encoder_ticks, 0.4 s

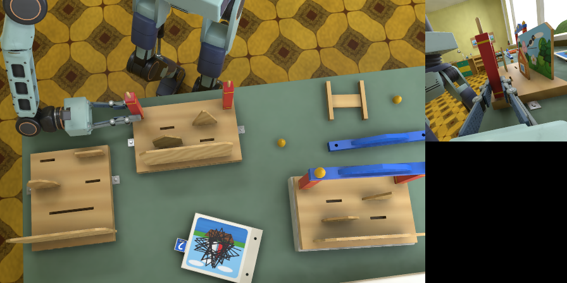R joints 40 95 29 64 11 99 32, 383 31 63, -53 85 -7, 85 53 1, 25. Torso joints 385. Camera 634 395 1194, -23 -11 -97, -42 91 0
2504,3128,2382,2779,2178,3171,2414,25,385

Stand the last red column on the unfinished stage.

2505,3127,2383,2781,2178,3169,2412,50,385
